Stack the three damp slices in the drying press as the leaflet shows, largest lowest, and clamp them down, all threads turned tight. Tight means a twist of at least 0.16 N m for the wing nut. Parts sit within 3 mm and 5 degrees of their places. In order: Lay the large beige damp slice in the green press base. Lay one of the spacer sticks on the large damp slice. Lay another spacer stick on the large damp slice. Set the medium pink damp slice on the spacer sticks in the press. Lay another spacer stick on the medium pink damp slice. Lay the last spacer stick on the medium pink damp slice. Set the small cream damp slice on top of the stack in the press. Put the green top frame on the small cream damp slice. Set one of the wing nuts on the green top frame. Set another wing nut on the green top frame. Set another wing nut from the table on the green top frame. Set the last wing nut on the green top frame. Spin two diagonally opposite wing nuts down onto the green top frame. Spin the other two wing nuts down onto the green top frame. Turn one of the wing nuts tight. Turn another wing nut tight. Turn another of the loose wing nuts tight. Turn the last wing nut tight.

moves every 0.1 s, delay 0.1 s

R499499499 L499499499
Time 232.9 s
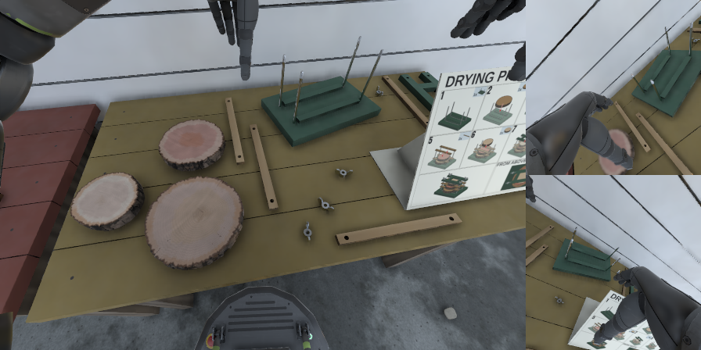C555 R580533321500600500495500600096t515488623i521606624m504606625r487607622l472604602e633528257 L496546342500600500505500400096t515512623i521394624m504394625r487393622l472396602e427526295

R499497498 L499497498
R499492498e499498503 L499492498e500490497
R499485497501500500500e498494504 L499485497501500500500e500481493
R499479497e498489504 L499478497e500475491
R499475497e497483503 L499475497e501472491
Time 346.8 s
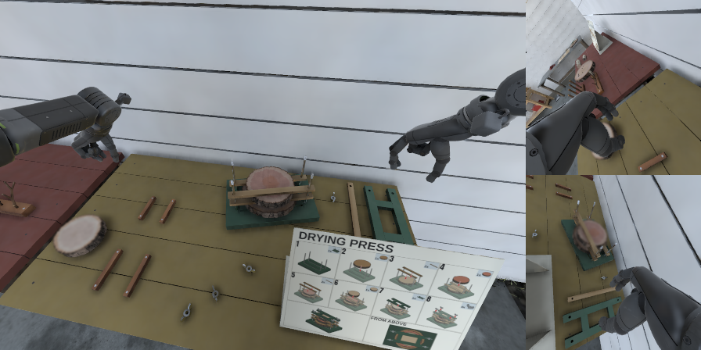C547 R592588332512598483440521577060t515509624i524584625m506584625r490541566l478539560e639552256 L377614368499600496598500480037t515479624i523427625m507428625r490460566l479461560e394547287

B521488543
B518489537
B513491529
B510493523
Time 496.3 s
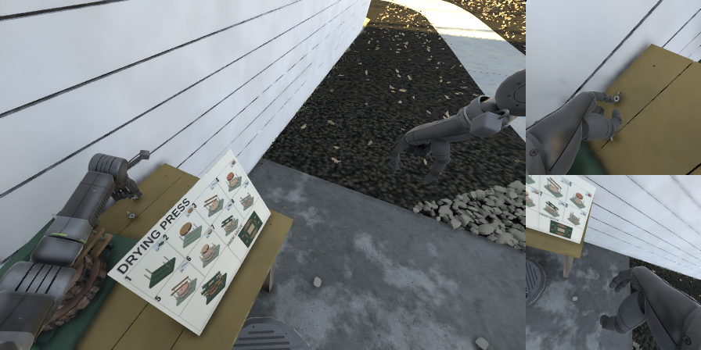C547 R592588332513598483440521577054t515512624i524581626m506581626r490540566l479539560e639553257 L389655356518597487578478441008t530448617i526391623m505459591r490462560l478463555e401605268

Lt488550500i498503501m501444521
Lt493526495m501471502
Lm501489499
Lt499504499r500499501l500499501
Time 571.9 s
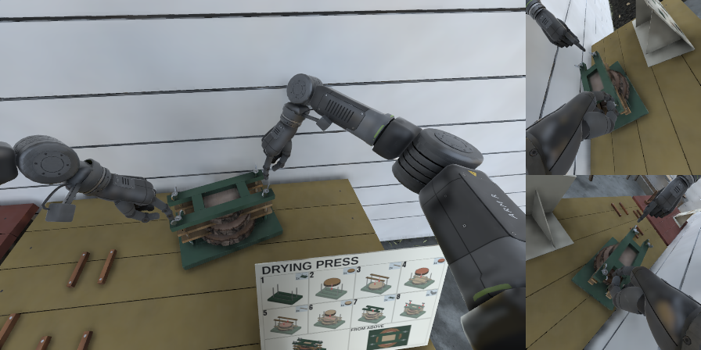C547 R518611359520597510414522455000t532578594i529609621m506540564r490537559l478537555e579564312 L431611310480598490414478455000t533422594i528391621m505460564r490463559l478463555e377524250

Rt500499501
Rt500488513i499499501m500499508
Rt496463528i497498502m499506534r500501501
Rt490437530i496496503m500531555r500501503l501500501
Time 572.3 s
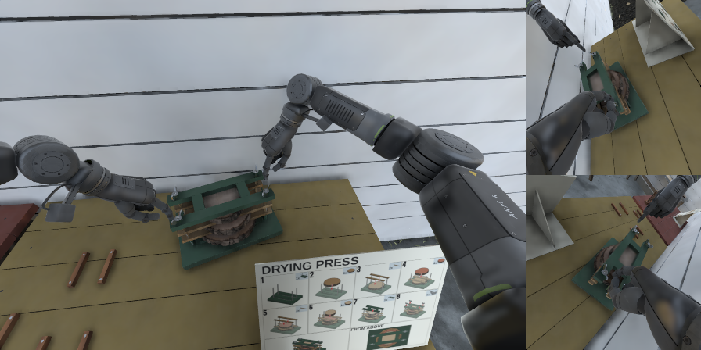C547 R518611359520597510414522455000t532572602i528609622m506539569r490537559l478537555e579564312 L431611310480598490414478455000t533422594i528391621m505460564r490463559l478463555e377524251

Rt486426517i496497502m501564550r500502506l501501503
Rt486443503m502560527
Rt491468496m500535505l501500502
Rm500513499l501500501
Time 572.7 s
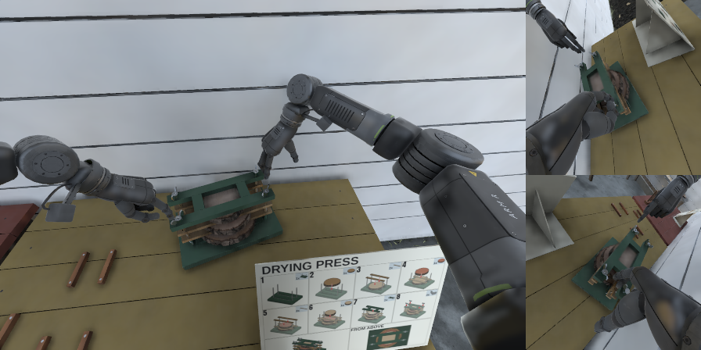C547 R518611359520597510414522455093t518495625i524606624m506599626r490539564l478538557e579564312 L431611310480598490414478455000t533422594i528391621m505460564r490463559l478463555e377525250

Rr500501501l500500501
Rl500501501
R499499500500501501500t500505501i500491501m500494500l500501501
R494499502500505502500t500511501i500486501m500488500
R485499504499510505500t500511501i500485501m500488500e494499502
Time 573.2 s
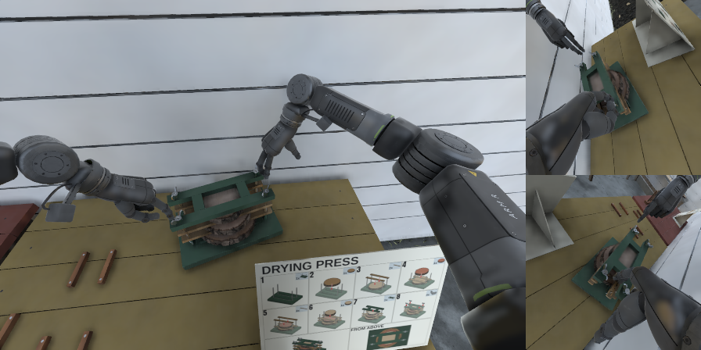C547 R518611359520598510413522455096t515489624i524604625m506604625r490540566l479539559e579564312 L431611310480598490414478455000t533422594i528391621m505460564r490463559l478463555e377524251

R474500507498517508500t500512500i500487500m500488500
R467501510498523510500t500511500i500487500m500488500
R465503510498526512500t500511500i500490500m500488500
R470504509498523511500t500510500i500495500m500495500
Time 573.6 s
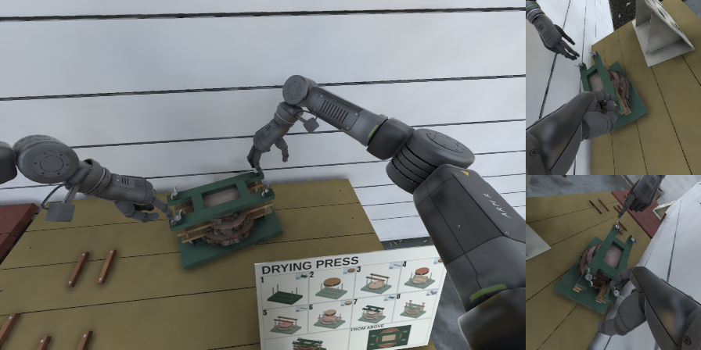C547 R508611361512599504404513474067t515505625i523585625m506588625r490540566l479539559e576565312 L431611310480598490414478455000t533422594i528391621m505460564r490463559l478463555e377524250

R479504505499517509500t500504500i500498500m500495500
R489504503500511505500t500503500
R497502501500506503500i500498500m500498500
Rt500506499i500496499m500497499r500500499l500500499
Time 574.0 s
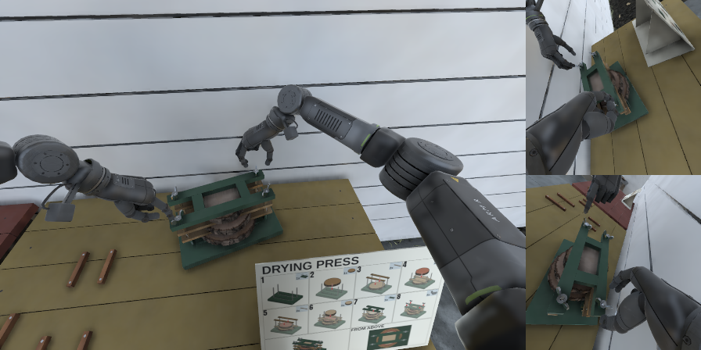C547 R498614364501600500400501499052t515513625i523579625m506580625r490540566l479539559e575569312 L431611310480598490414478455000t533422594i528391621m505460564r490463559l478463555e377524250

Rt499500500i501500500m500499500r500500501l500500501
Rt499500500i500501500r500500501l500500501
Rt500501500i500499500m500499500
R501505499500499500500t500505500i500495500m500495500
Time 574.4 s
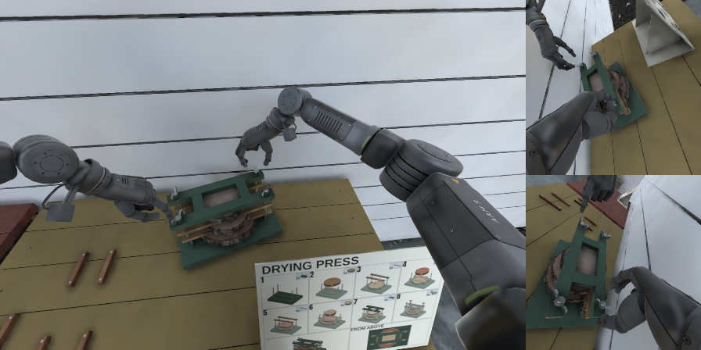C547 R498614364500600500400500501049t515515624i524578625m506579625r490540566l478539560e575569312 L431611310480598490414478455000t533422594i528391621m505460564r490463559l478463555e377524250

R501512499500498500500
R501517499t500505500i500496500m500495500
R501516500501498500500t500504500i500496500m500495500
R501514499t500504500i500496500m500495500
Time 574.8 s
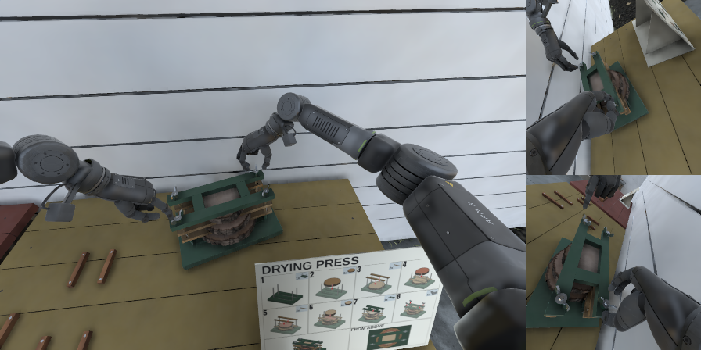C547 R498619364500600500400500499038t515520624i524573625m506573625r490540566l478539560e574572311 L431611310480598490414478455000t533422594i528391621m505460564r490463559l478463555e377524250

R501510499500498500500t500504500i500496500m500495500
R502507499t500504500i500496500m500495500
R501504499t500504500i500496500m500495500
R501502499t500504500i500496500m500495500
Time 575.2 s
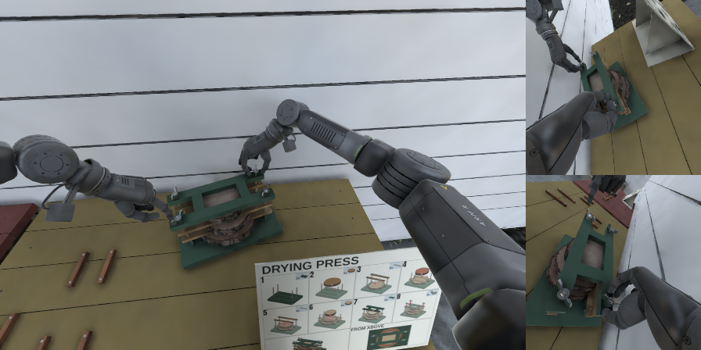C547 R498623364500600500400500497027t515525624i524568625m506566625r490540566l478539560e573574311 L431611310480598490414478455000t533422594i528391621m505460564r490463559l478463555e377524250

Rt500504500i500496500m500495500
Rt500505500i500496500m500495500
Rt500505500i500496500m500495500
Rt500505500i500496500m500495500
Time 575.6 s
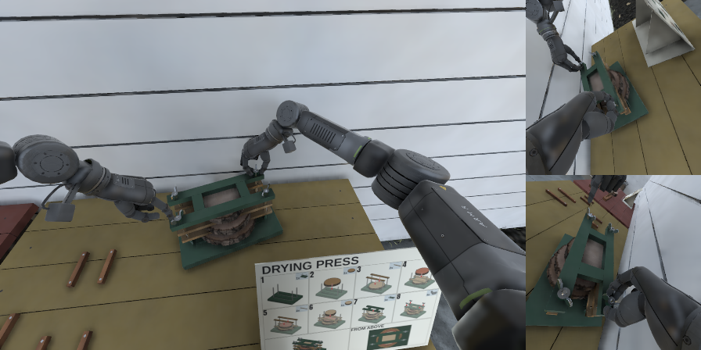C547 R498624364500600500400500497017t515530624i524563625m506560625r490540566l478539560e573574311 L431611310480598490414478455000t533422594i528391621m505460564r490463559l478463555e377524250

Rt500505500i500496500m501500500
Rt500500499i500496500
Rt500499499i500495500m500500499
Rt500505499i499499500m499497499
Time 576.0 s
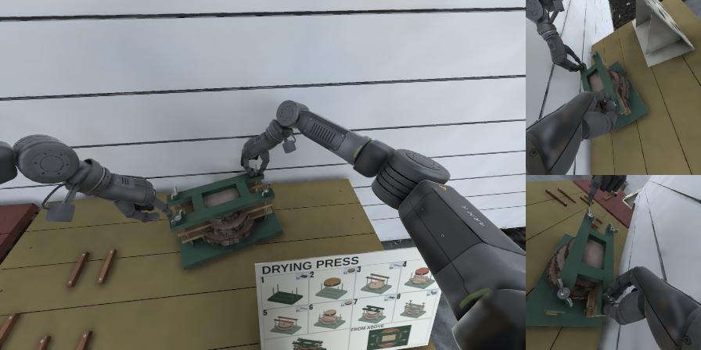C547 R498624365500600500400500497013t515531625i524559625m507560626r490540566l478539560e573574311 L431611310480598490414478455000t533422594i528391621m505460564r490463559l478463555e377524250

Rt502522493i498492497m499490496r500500498l501500498
Rt503533487i497487494m499486493r500500497
R501499499501505500500l501500497
R500499499501517500500t503533485i497486494m499484492r500500497l501500497e515497498
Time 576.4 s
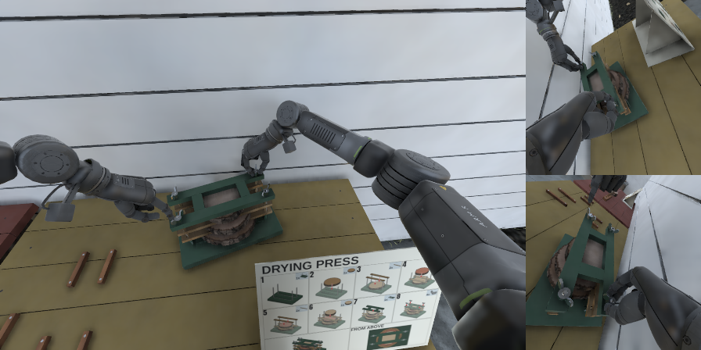C547 R498624364500600500400500497008t516535624i524557625m506559625r490540564l479539558e573574311 L431611310480598490414478455000t533422594i528391621m505460564r490463559l478463555e377524251

R501499500500529500500t503535482i497485493m499482491r500500497
R501498500500537500500t504539479i497484492m499480489r500500497l501500498
R501499500500541501500t503538479r500500497l500500498
R501499501501542501500t503537480l500500498e513495498
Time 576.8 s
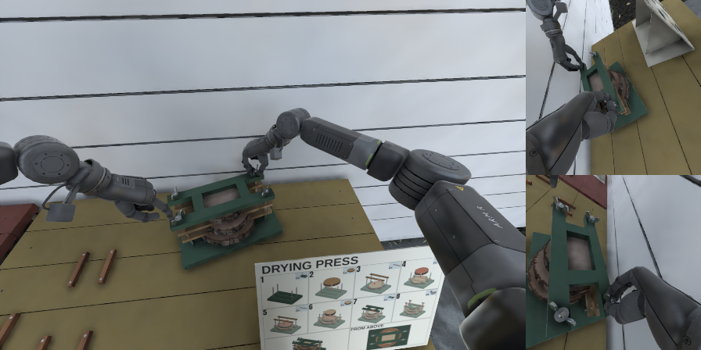C547 R498624364501600500407501536006t517536624i524555624m506559625r490540561l480539555e580573310 L431611310480598490414478455000t533422594i528391621m505460564r490463559l478463555e377525251

R502498500500542501500t501531485i496489495m500483491r500500497l500500498
R502498500500544500500l500501498
R502499500500547500500t502533484i497488495m498481490r500501498
R503499501500549500500t504531485i498489495l500501499
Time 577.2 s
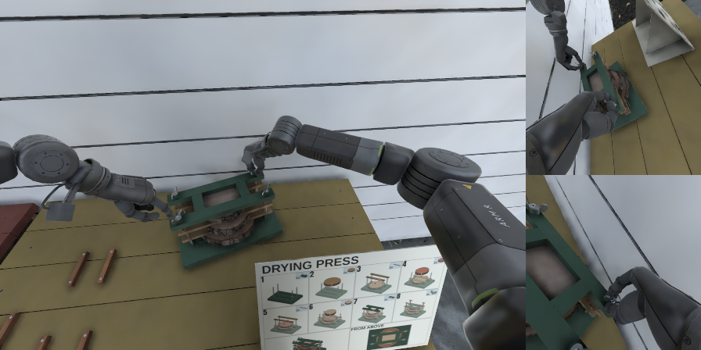C547 R497624364500600500442500581007t513536624i523554624m511561626r490540558l479540552e584572310 L431611310480598490414478455000t533422594i528391621m505460564r490463559l478463555e377524251

R504499502500549500500t507535482i498489495m494477488r499501499l500501499
R504499502500545500500t510537480m493475486r499501499
R505498501500539499500t513537480m494474485l500501499
R506498501500534499500i498495498r500501499
